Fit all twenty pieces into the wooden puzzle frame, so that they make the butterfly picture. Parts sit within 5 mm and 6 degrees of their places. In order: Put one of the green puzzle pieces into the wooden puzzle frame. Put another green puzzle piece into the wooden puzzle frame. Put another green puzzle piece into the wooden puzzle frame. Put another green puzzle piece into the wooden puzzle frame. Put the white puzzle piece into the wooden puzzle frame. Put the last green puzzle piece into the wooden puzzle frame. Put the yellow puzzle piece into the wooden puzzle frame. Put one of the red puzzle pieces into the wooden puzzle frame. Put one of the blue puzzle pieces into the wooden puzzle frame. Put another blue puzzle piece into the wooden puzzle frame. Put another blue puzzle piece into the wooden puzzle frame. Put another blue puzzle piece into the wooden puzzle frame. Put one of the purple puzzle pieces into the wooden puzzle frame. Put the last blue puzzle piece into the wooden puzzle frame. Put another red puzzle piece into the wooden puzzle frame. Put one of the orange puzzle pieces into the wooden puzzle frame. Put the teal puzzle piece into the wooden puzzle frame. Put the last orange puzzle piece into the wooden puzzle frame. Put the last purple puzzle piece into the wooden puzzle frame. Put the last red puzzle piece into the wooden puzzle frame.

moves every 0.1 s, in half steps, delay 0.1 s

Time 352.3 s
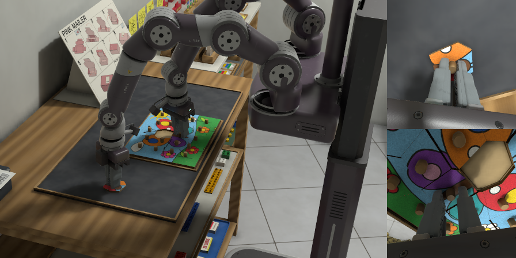C531 R498754671512598514425500566020e529640675 L452757603500600500565500424011e485636603

R502466501 L502458501
R502470499 L502464501
R502484499 L502480501
R502496501
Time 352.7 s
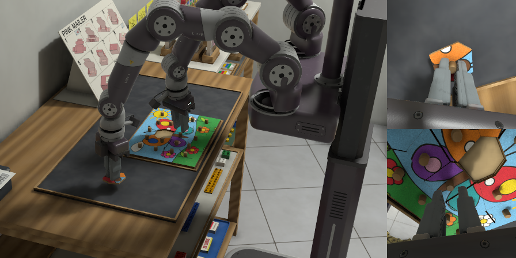C531 R498748671511598513425500566020e531635675 L452750603500600500565500424011e487631603

hold
hold
R510488514498476501540 L513496523500526500500
R518478526497448503540 L524494549500554500500
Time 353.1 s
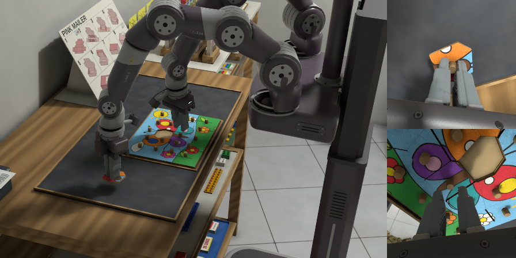C531 R498748672511598514423500564020e531634675 L452750603500600500563500423011e487631604

R523472537495428504540 L534492569500576500500
R529468544494416502534 L539492581500588500500
R529466546496412499500 L538492583500594500500
R527466544496412499500 L538494583500594500500
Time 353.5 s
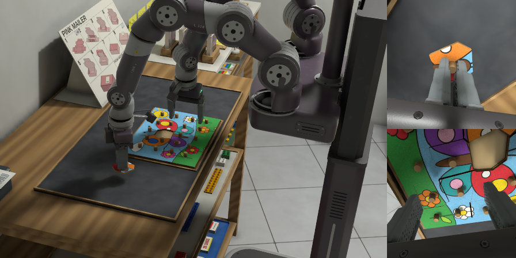C531 R503742680501599513401499512094e538624681 L460748619500600499509499400011e490627615

R526468542496412499500 L538496583502594499500
R527468544496410499500 L538496585502596499500
R527470544497410497500 L538496585500596500500
R529470544496410495500 L540498584500596500500
